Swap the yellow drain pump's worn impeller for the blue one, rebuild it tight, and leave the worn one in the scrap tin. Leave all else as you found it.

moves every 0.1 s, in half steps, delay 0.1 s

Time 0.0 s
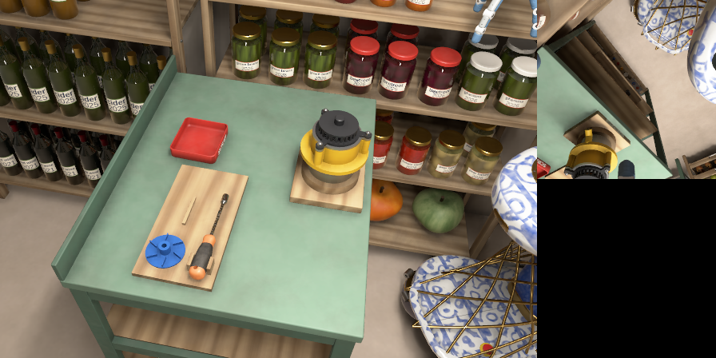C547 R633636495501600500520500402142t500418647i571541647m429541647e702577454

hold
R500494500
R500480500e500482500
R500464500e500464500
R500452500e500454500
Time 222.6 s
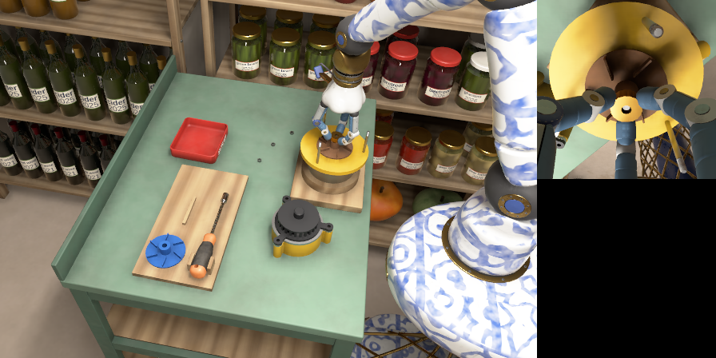C547 R545682454500600500596500526020t500481646i515509646m484509646e579565403

R500498500500378500500
R500498500500378500500
R500496500500378500500
R500498500500378500500e521498515
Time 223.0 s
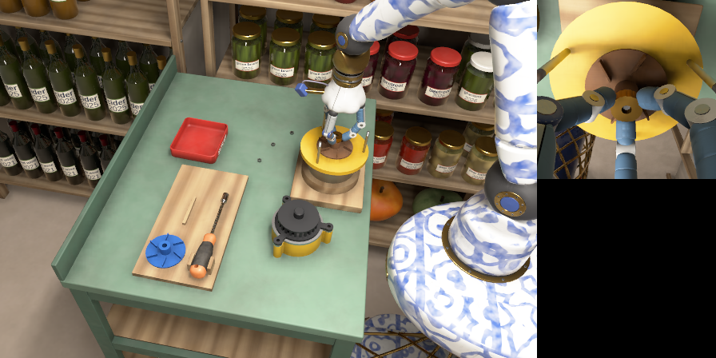C547 R545682454500600500540500592020t500481646i515509646m484509646e582565405

R500498500500378500500
R500496500500378500500
R499498502500376500500
R499498502502376501500
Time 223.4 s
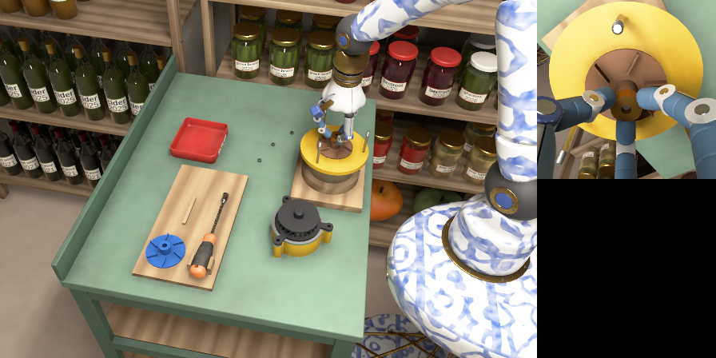C547 R545682453500600500453500588020t500481646i515509646m484508646e586565408

R500496500503378500500
R502498501501378498500i486491492m517493491
R500498503501378498500
R499496502500378500500
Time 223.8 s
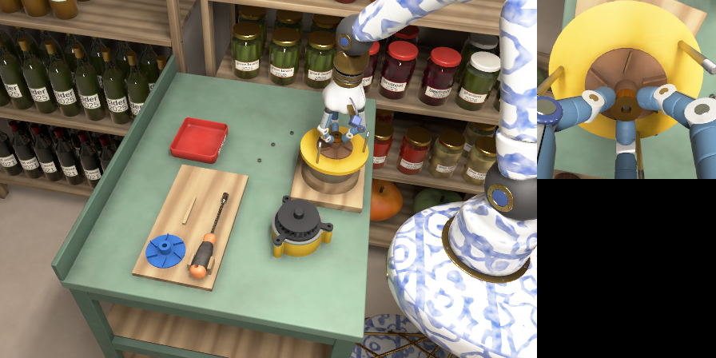C547 R545682454500600500402500519020t500481646i516509646m485509646e588565410

R500498500500378500500
R500498500501378498500
R500496500501376498500i484492491e520502516
R500498500500376500500
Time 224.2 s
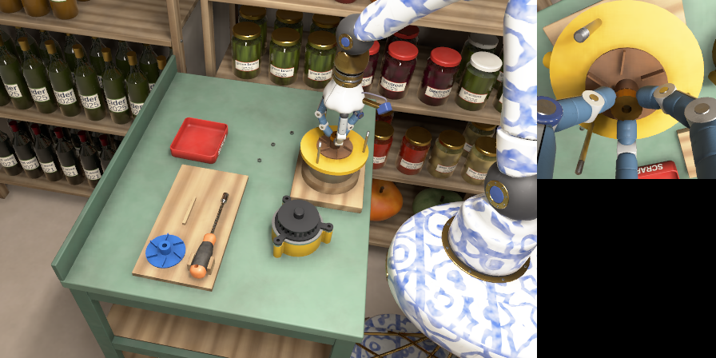C547 R545681454500600500424500435020t500481646i516508646m485509646e592565413

R499498502500378500500
R500496500501378498500
R500498500501378498500
R500498500500404500500
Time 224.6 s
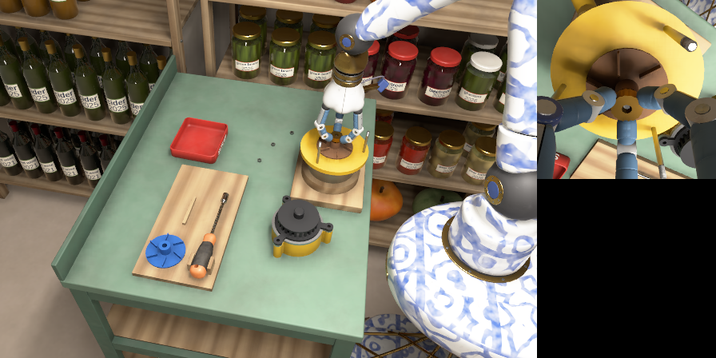C547 R545681454500600500504500400020t500482646i516509646m485509646e595566417

R500496500500452500500
hold
hold
Rt500509497i488493494m512493494
